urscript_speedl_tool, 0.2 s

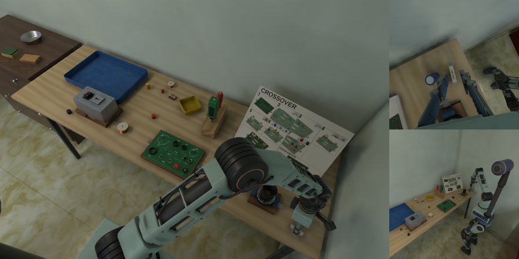R 407 954 252, 14 98 -13, -63 -1 -77, 35. Base. Camera 1010, 1 80 60, 100 -1 0

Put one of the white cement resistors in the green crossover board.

speedl(in_tool([-0.008, -0.021, 0.086, -0.02, 0.00, 0.09]), a=5)
rq_move(189)
set_base([0.000, 0.000, 0.00])
